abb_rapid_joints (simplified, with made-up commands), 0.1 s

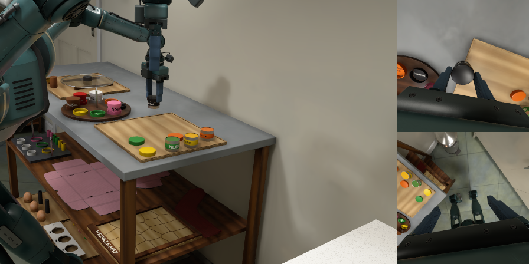R joints 135 19 -103 84 -48 98 -117, 413 -55 1169, 0 0 -100, 0 -100 0, 110. L joints -33 112 10 78 114 -70 29, 412 573 901, 0 1 -100, 59 -81 0, 51. Torso joints 339. Base. Camera 416 -1039 1368, 10 93 -35, 99 -8 6
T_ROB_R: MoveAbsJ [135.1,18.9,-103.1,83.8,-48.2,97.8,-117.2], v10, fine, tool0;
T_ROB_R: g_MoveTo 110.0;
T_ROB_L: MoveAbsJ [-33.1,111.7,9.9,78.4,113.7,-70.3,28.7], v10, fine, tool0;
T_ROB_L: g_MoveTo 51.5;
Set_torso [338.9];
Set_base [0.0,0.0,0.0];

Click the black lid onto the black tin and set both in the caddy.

T_ROB_R: MoveAbsJ [135.1,18.9,-103.1,83.8,-48.3,97.7,-117.2], v10, fine, tool0;
T_ROB_L: MoveAbsJ [-19.9,105.1,3.3,81.4,106.6,-76.0,31.1], v600, fine, tool0;
T_ROB_L: g_MoveTo 39.1;
Set_base [-0.1,0.1,0.0];
